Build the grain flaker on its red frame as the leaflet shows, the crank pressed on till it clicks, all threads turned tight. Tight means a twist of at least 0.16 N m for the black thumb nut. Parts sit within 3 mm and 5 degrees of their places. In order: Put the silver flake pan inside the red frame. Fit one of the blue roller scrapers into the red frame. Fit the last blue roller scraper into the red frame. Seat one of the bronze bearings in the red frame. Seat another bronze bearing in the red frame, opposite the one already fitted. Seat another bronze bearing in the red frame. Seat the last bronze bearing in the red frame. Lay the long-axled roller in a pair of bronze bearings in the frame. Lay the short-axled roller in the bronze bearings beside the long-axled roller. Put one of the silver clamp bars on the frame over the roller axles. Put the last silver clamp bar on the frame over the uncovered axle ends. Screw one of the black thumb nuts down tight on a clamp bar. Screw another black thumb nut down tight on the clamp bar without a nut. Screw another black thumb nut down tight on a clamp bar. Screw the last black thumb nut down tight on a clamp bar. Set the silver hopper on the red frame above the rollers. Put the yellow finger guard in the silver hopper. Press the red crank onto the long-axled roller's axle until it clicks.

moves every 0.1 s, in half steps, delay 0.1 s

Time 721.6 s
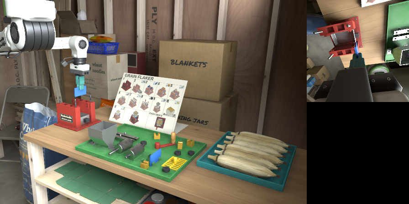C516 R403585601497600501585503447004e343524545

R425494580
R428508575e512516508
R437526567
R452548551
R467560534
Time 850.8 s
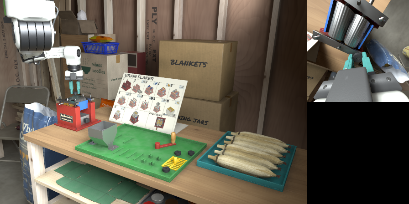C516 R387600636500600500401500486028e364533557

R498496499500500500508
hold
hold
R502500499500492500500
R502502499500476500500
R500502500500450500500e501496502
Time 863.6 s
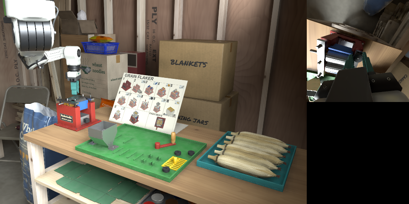C516 R387600636500600500515500599028e366539556

R498500501500610500500
R498498501500610500500
R498498501499612502500
R498498501500612500500
R498498501500610500500e499488504
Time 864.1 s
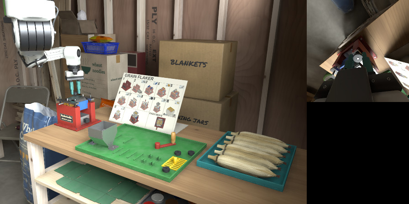C516 R387600636500600500591500542028e365537556

R498498501502610501500
R498498501502610501500
R498498501500610500500
R498498501500610500500
R498498501500610500500e498490501
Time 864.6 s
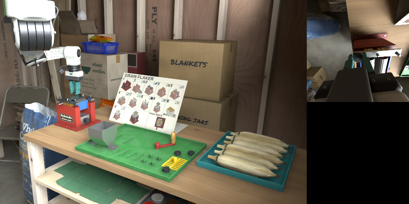C516 R387600636500600499586500448028e365535557

R498498501500610500500
R498498501500610500500
R498498501500610500500
R498498501500612500500e498490501
R498498501500612500500
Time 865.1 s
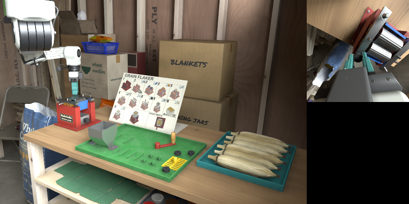C516 R387600636500600500505500400028e365534557

R498498501500610500500
R498498501500610500500
R498498501500610500500
R498498501500610500500e499492502
R498498501500610500500
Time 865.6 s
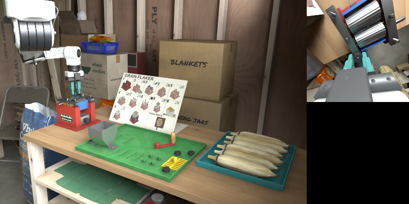C516 R387600636500600500419500441028e364533557

R498498501500586500500
R498498501500546500500
hold
hold
hold
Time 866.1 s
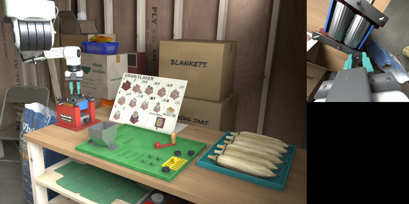C516 R387601636500600500401500486028e364533557

R498498501500500500510
R498498501500500500508
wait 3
R500498500
R500498500500492500500
R500500500500476500500
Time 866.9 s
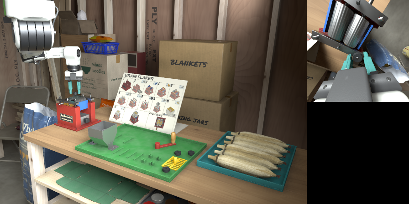C516 R387600636500600500401500486036e364532557

R500502500500448500500
R501500498500416500500e500502500
R501498498500396500500
R500498500500388500500
R500500500500386500500e500500500
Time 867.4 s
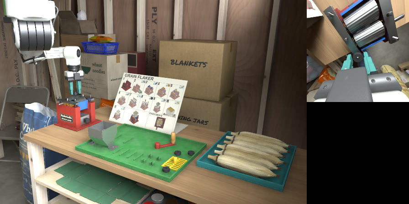C516 R387600636500600500430500429036e364533557

R500500500500386500500
R500500500499386502500
R501500498500384500500
R501500498500384500500
R498498499500386500500e500500500
